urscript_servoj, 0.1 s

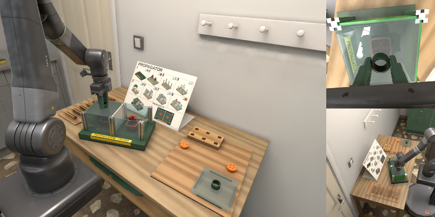R joints -31 21 109 0 50 -83, 394 124 154, 0 0 -100, 92 40 0, 31. Torso joints 488. Base. Camera -89 -568 600, 71 50 -50, 60 -80 4
servoj([-0.5413, 0.3631, 1.9094, -0.0032, 0.8658, -1.4424])
rq_move(183)
set_torso([0.488])
set_base([0.000, 0.000, 0.0000])

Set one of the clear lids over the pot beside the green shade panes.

servoj([-0.5422, 0.3635, 1.9101, -0.0034, 0.8648, -1.4412])
rq_move(125)
set_base([0.000, 0.000, 0.0001])
